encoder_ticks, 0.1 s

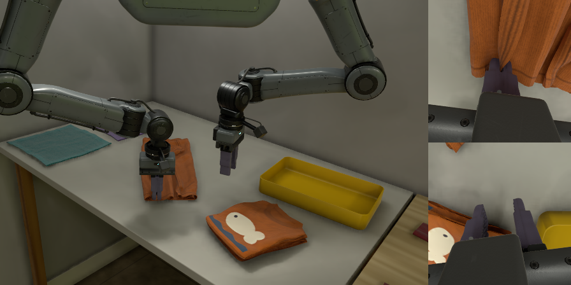R joints -12 39 -57 124 -60 -79 70, 83 -130 99, 0 -1 -100, 82 -58 0, 35. L joints -7 30 -71 105 -10 -75 79, 100 67 16, 0 1 -100, -9 -100 -1, 3. Torso joints 616. Base. Camera -877 160 612, 89 -23 -40, -22 -97 6
1916,2494,1394,3458,1365,1147,2841,35,1969,2393,1240,3246,1930,1197,2942,3,616,0,0,2048

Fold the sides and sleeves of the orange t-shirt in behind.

1913,2493,1397,3458,1363,1145,2841,35,1968,2405,1241,3245,1931,1211,2942,1,616,0,0,2048
